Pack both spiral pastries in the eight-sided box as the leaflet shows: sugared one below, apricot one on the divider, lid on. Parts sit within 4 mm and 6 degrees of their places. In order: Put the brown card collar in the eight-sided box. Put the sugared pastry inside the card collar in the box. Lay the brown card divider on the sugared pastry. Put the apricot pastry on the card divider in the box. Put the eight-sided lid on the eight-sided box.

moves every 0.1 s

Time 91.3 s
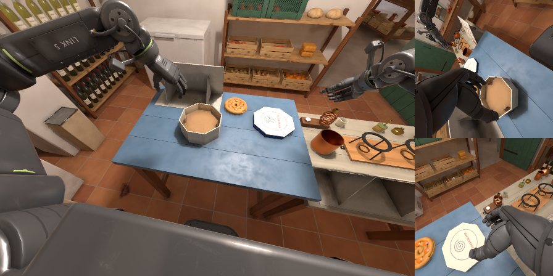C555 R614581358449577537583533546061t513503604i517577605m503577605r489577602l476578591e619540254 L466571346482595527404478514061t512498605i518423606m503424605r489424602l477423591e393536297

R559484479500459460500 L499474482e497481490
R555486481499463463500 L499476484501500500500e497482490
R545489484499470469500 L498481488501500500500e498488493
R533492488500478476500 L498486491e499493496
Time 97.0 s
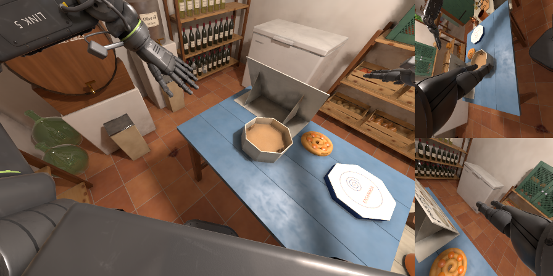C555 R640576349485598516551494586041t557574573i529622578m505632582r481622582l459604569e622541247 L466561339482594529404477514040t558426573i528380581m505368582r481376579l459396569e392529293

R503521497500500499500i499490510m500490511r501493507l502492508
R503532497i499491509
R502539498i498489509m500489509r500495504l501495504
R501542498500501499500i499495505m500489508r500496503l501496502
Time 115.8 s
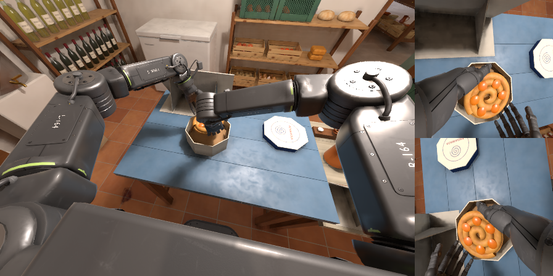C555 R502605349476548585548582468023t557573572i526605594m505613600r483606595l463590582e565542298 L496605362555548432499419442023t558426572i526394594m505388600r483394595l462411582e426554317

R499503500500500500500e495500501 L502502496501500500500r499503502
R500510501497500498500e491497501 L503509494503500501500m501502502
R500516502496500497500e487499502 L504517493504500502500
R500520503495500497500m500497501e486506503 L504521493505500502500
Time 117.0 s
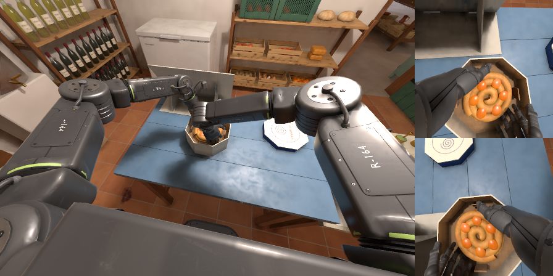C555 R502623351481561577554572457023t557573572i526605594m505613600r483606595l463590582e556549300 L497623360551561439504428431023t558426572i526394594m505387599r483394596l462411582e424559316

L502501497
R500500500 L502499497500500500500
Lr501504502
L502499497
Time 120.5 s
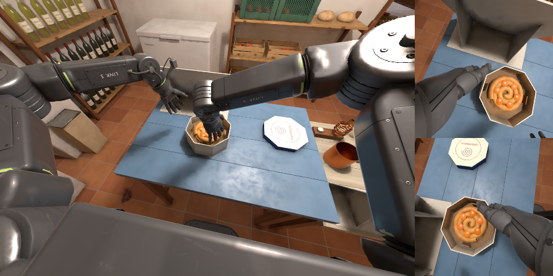C555 R497600340460563566564571471032t557573572i527614588m505622592r481616588l461597577e562527295 L475600359569564466532431435032t558426572i528386588m505378592r482385588l460403577e400544304

R494488481505485500500e512498497 L464488495498488495500
R497493489503492500500 L479493497
L490497499499497499500
hold
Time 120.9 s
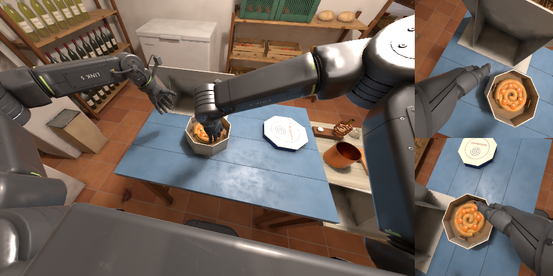C555 R495597336452560563568572483032t557573572i527614588m505622592r481616588l461597577e565526294 L465597358575560472536428440032t558426572i528386588m505378592r482385588l460403577e392544297

L500499499
R501499498
hold
hold
hold
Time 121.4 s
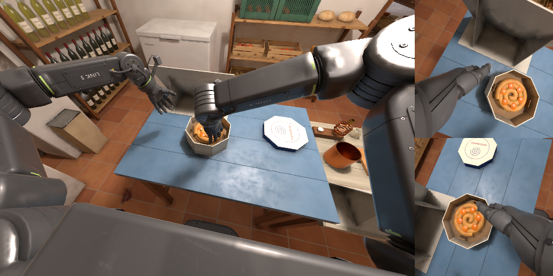C555 R495597336452560563568572483032t557573572i527614588m505622592r481616588l461597577e565526294 L465597358575560472536428441032t558426572i528386588m505378592r482385588l460403577e392544297

L503499498
hold
hold
hold
hold
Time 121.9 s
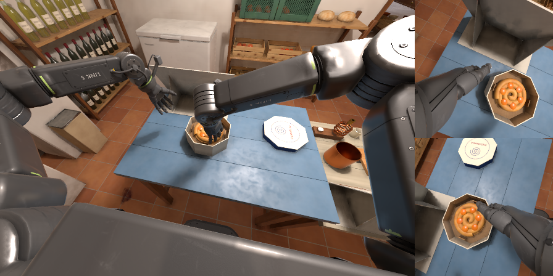C555 R495597336452560563568572483032t557573572i527614588m505622592r481616588l461597577e565526294 L465597358575560472536428441032t558426572i528386588m505378592r482385588l460403577e392544297

B501497496
B503487486
B505473473
B507461460
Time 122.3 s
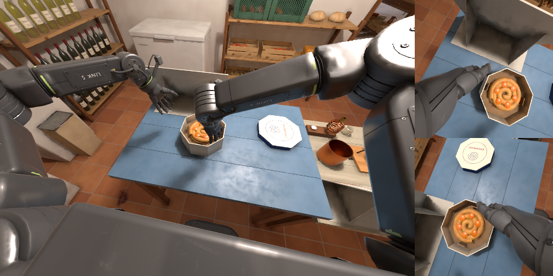C555 R497597336452561563568571483032t557573572i527614588m505622592r481616588l461597577e569526294 L467597358575560472535428441032t558426572i528386588m505378592r482385588l460403577e396544298

B508451449
B509444443
B509441440
B509442441
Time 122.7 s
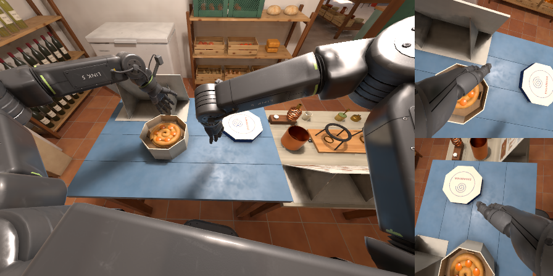C555 R496597335452560563567572483032t557573572i527614588m505622592r481616588l461597577e570526292 L466597358574561472536428441032t558426572i528386588m505378592r482385588l460403577e398544299

B509447445
B507456454
B506467465
B504480479
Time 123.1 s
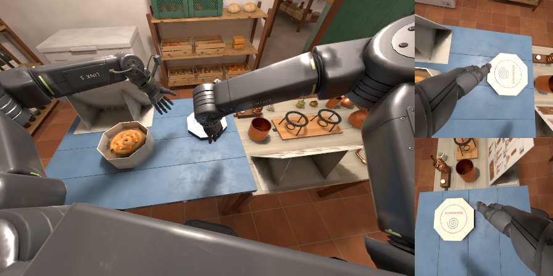C555 R494596335451560563567572483032t557573572i527614588m505622592r481616588l461597577e563526294 L464596358574561472537428441032t558426572i528386588m505378592r482385588l460403577e390544297

hold
hold
hold
hold
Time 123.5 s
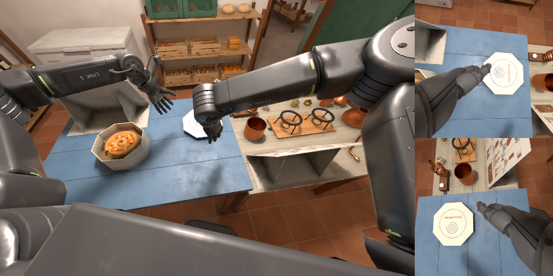C555 R495597335452561563568572483032t557573572i527614588m505622592r481616588l461597577e566526294 L465597358575560472536428441032t558426572i528386588m505378592r482385588l460403577e393544297

hold
hold
hold
hold
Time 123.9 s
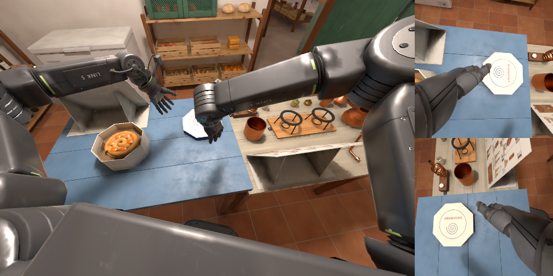C555 R495597336452560563567572483032t557573572i527614588m505622592r481616588l461597577e564526294 L465596358575560472536428441032t558426572i528386588m505378592r482385588l460403577e392544297

hold
hold
hold
R505502511i500499500m500498501r501499501 L505501510m500502502r500502502
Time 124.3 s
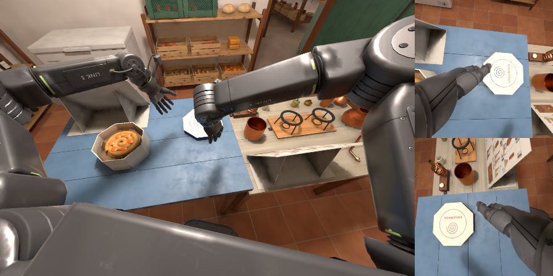C555 R495597336452561563568572483032t557573572i527614588m505622592r481616588l461597577e565526294 L465597358575560472536428441032t558426572i528386588m505378592r482385588l460403577e393544297

R509504524i500496503m500495505r501495504l500497502 L509504524i499503503m500506505r501505504l501503502
R514508542i499495504m500494505r501495504 L513508542r501505504
R518511554i499493505m500494505r501495504l501497502 L517512554m500507505r501506504l501504503
R520516559i499495504m500495503r501495504l501495503 L520516559i500502501r501505503l501505504
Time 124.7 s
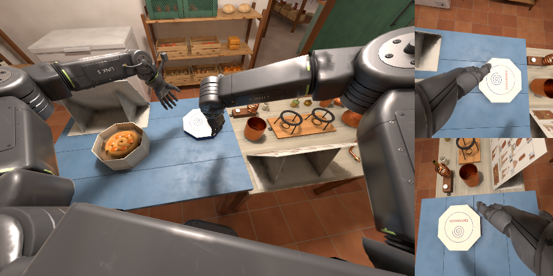C555 R499599348452561563568572483026t557573572i527609592m505616598r483610592l461594580e566530296 L469599370575560471536428441027t558426572i527388591m505384598r483391593l461407580e402546306

R520520556i500498502m500499500r500498502l500499501 L520520556i500502501l501504503
R516528543501500501500t499501500i499495503m500496502r500496503l501497503 L516528543i500503501r500501501
R511536528t500500501i500499501m500499501r500498501l501498501 L510536528i500500499r500502502
R505542514 L505542514i500504503r500500501
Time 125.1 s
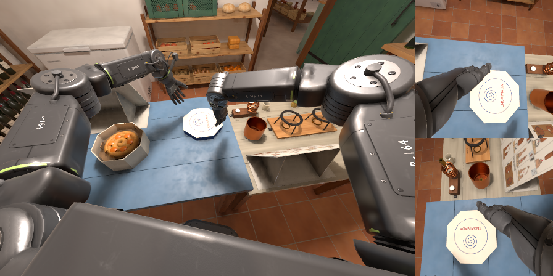C555 R504608364451561563567572483022t557574573i526604595m504612600r483606596l462590583e564540297 L474608386575560471535427441024t558426572i527391592m505387600r483394595l462411583e419553315

R502543505t501500500 L502544505
R501540500e489523504 L501541500
R501534498e492519502 L501534499
R501521498 L501521498
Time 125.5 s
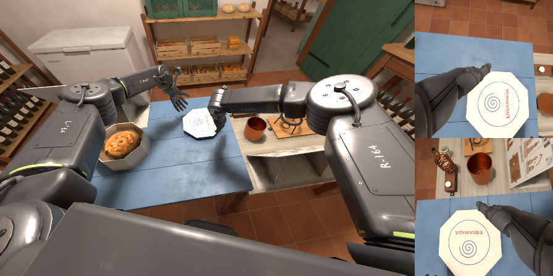C555 R505623366451560563567572483023t558574573i526605595m504613600r483606595l463589582e561549299 L475623388575560472536428441023t558426572i527395595m505387600r483394596l462411583e425561316

R501510498500500500500 L501510498
hold
hold
hold
hold
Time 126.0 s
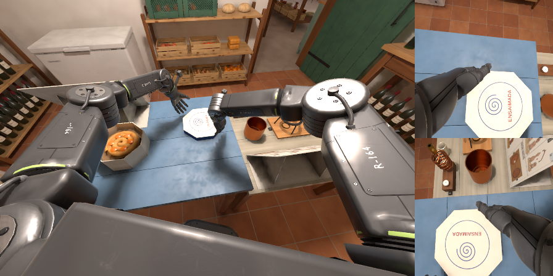C555 R505625366451560563567572483023t558574573i526605595m504613600r483606595l463589582e561550299 L475625388575560472536428441023t558426572i527395595m505387600r483394596l462411583e426563316

R500506499 L500505498
R500513498 L500512498
R500519498e497519500 L500518498
R501519499e498523500 L501519497
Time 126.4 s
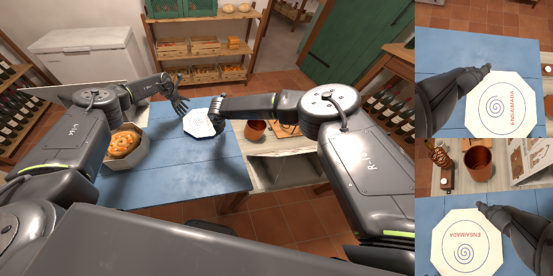C555 R504630366451560563567572483023t558574573i526605595m504613600r483606595l463589582e560553299 L474630388575560472536428441023t558426572i527395595m505387600r483394596l462411583e427565316

R499514501e496521500 L503514496
R496508502 L506508493
R493503503 L508503492
R492500504 L508500492
